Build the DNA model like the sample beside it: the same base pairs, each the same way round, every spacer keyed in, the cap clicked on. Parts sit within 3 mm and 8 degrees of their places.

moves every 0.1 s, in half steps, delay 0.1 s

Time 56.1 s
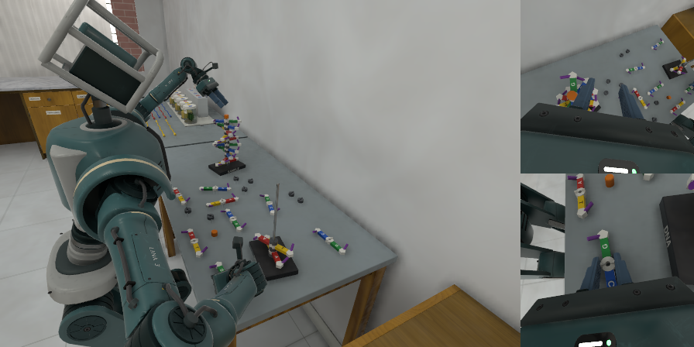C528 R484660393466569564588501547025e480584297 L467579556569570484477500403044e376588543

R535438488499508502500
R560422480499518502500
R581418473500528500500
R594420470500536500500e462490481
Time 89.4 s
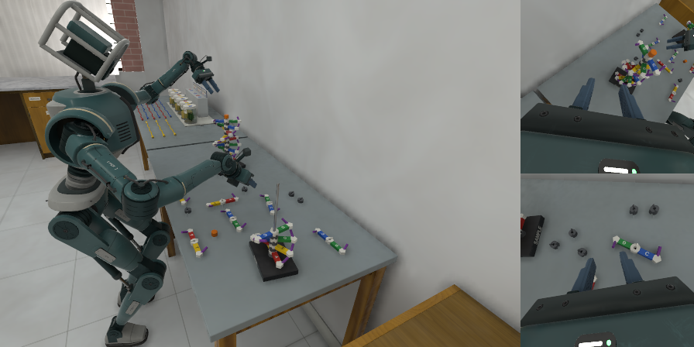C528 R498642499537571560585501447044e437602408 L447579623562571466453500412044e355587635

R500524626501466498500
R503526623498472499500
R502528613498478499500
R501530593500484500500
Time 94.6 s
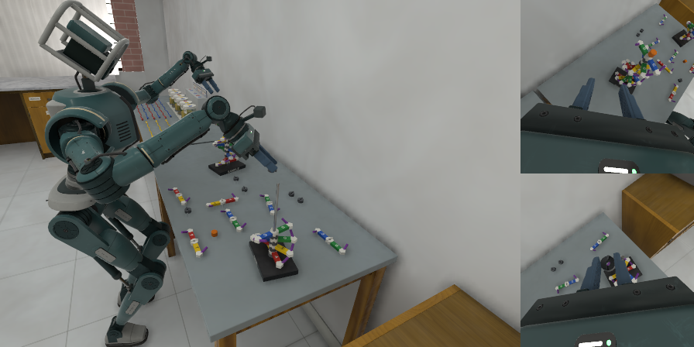C528 R518588419571570498498499400024e421579385 L447579623562570466453500412044e355587635

R519522465
R512524479
R505522493
R500528500
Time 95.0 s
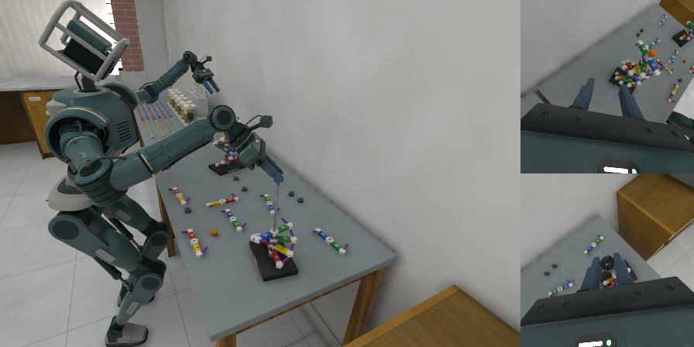C528 R521592414571570497497499400024e420580384 L447579623562570466453500412044e355587635

R500540500
R498560499
R500578500
R500588500
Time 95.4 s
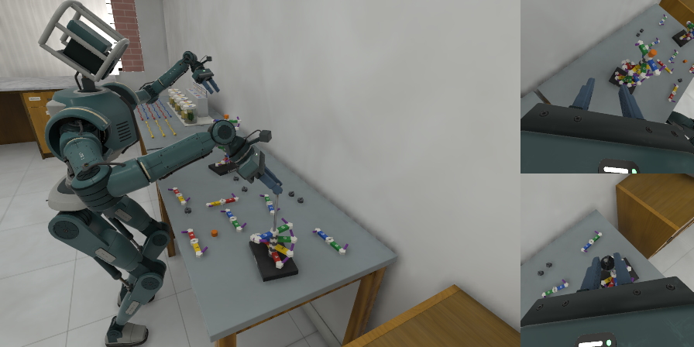C528 R521602414571570497497499400024e418583383 L447579623562570466453500412044e355587635

R500590500
R500590500
R500588500
R498576499e500510500
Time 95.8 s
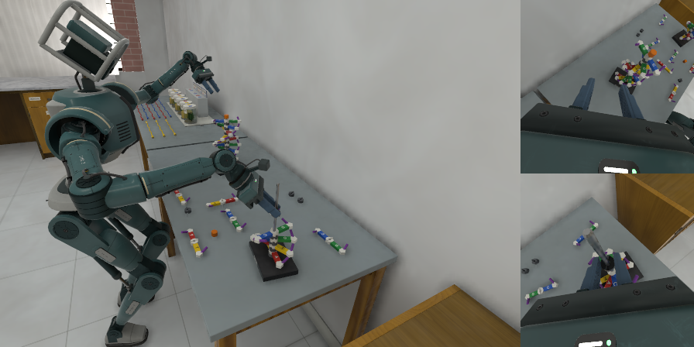C528 R521622414571570497497499400024e416587381 L447579623562570466453500412044e355587635

R500558500
R500538500
R499524502
hold
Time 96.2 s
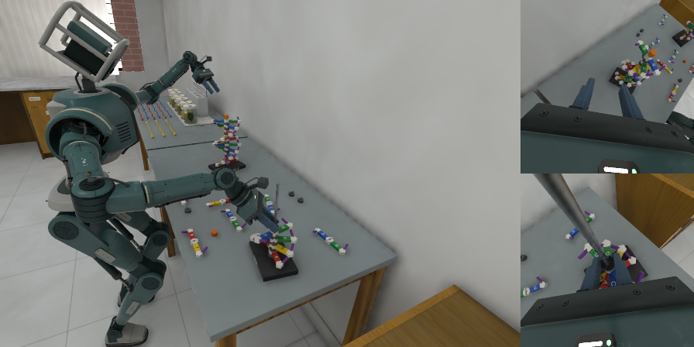C528 R521634414571570497497499400024e415590381 L447579623562570466453500412044e356588635

R500502500
hold
hold
R500500500500502500520
hold
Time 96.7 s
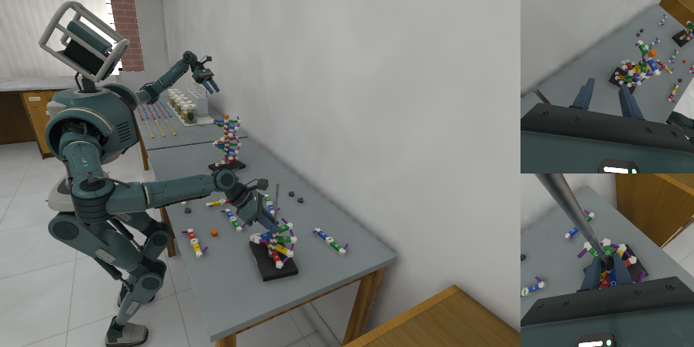C528 R520634414571570497497499400028e415590381 L447579623562570466453500412044e355588635

hold
R500500500
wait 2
R492494502
R475482507
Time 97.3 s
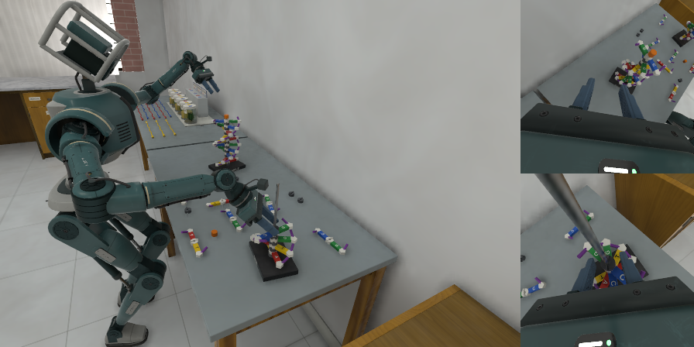C528 R520634415571570497496499400044e415590381 L447579623562570466453500412044e355588635

R457480524500492500500
R442490550500478500500
R440504566500464500500
R449516567499454502500
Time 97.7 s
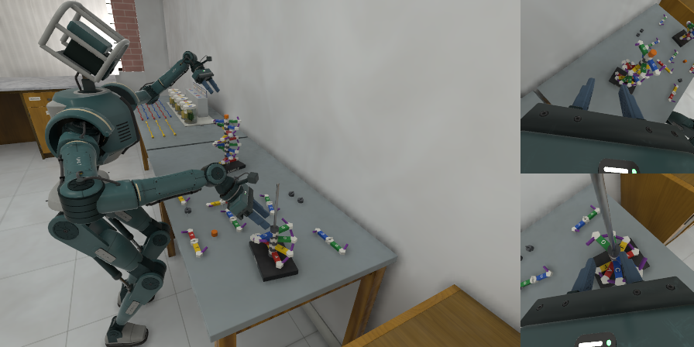C528 R512631420571570502504499400044e410588378 L447579623562570466453500412044e355588635

R458522561499450502500
R467522555500448500500
R472520548502446501500
R476520542502446501500
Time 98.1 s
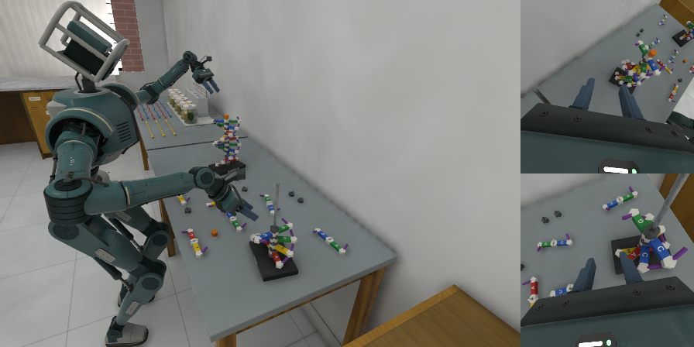C528 R501635435564570530543499410044e405587375 L447579623562570466453500412044e355588635

R477518540500448500500
R476518542500446500500
R475518543500446500500
R474520545500446500500
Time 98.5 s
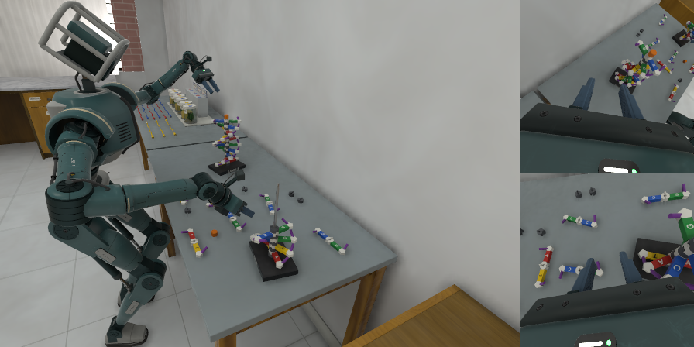C528 R496639443547571553575500433044e407589377 L447579623562570466453500412044e355588635

R470524550500446500500
R466532557500446500500e531520522
R464538560500452500500e535518524
R464542560500460500500e529526525
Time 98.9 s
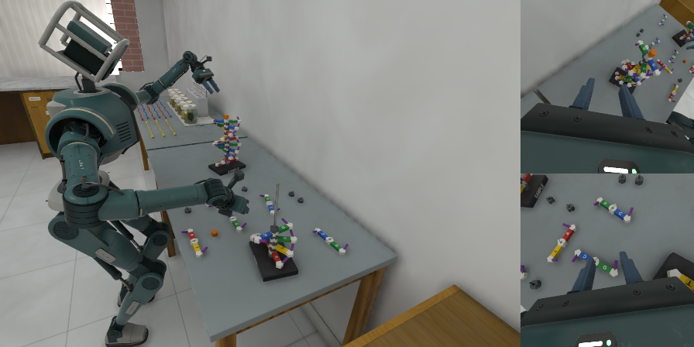C528 R489645455523570567595501467044e414594381 L447579623562570466453500412044e355587635

R472542548500472500500e524524521
R485540526e509518511
R496526509e502510504
R498512503
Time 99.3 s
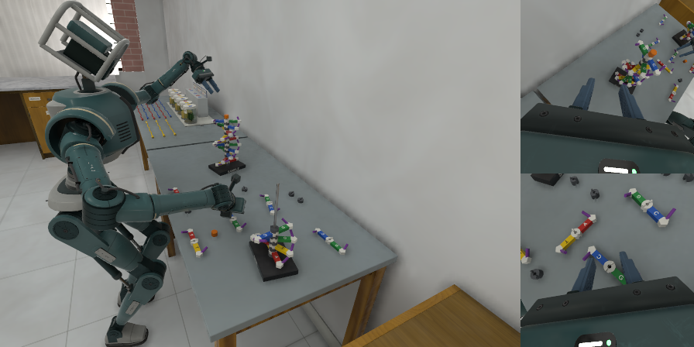C528 R484654463511570570599501483044e417598385 L447579623562571466453500412044e355587635

hold
hold
hold
R500514500
